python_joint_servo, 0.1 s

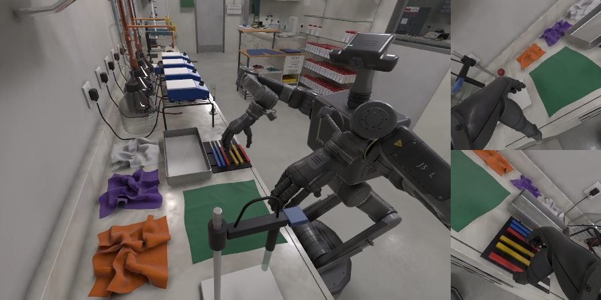R joints 111 46 -88 132 -111 90 -94, 422 -128 53, 0 0 -100, 100 1 0, 72, tips 15 4 124, 21 90 125, 4 90 125, -12 91 122, -28 92 108. L joints 116 67 -69 124 86 -97 55, 416 271 170, 0 0 -100, -100 0 0, 96, tips 15 12 123, 21 -106 124, 4 -106 125, -13 -107 122, -28 -104 102. Torso joints 208. Base. Camera 675 561 547, -23 -79 -57, -96 26 2
right.servo_j([1.941, 0.803, -1.532, 2.311, -1.944, 1.570, -1.645])
right.gripper.move(0.072)
right.move_thumb(0.015, 0.004, 0.124)
right.move_index(0.021, 0.090, 0.125)
right.move_middle(0.004, 0.090, 0.125)
right.move_ring(-0.012, 0.091, 0.122)
right.move_little(-0.028, 0.092, 0.108)
left.servo_j([2.018, 1.176, -1.202, 2.156, 1.505, -1.694, 0.954])
left.gripper.move(0.096)
left.move_thumb(0.015, 0.012, 0.123)
left.move_index(0.021, -0.106, 0.124)
left.move_middle(0.004, -0.106, 0.125)
left.move_ring(-0.013, -0.107, 0.122)
left.move_little(-0.028, -0.104, 0.102)
torso.move(0.208)
base.move(0.000, 0.000, 0.000)

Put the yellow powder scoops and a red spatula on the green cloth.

right.servo_j([1.922, 0.806, -1.544, 2.322, -1.971, 1.563, -1.634])
right.gripper.move(0.071)
right.move_index(0.021, 0.091, 0.125)
right.move_middle(0.004, 0.091, 0.125)
